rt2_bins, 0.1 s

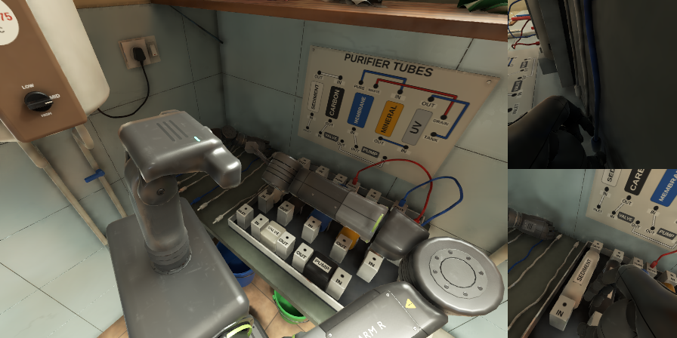R 365 125 1069, -9 34 -94, 96 27 0, 30, tips 15 24 125, 24 69 125, 6 69 125, -10 41 66, -21 39 59. L 596 465 911, 82 18 -55, -21 98 0, 13, tips 15 -27 124, 15 -67 125, 6 -44 74, -10 -40 66, -21 -39 59. Base. Camera 28 -249 1569, 43 63 -65, 82 -57 0

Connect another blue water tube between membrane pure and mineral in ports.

0 128 128 128 128 128 128 176 128 128 128 128 128 128 128 128 128 128 128 128 128 128 128 128 128 129 128 128 128 244 128 128 128 128 128 128 128 128 128 128 128 128 129 128 128 128 128 128
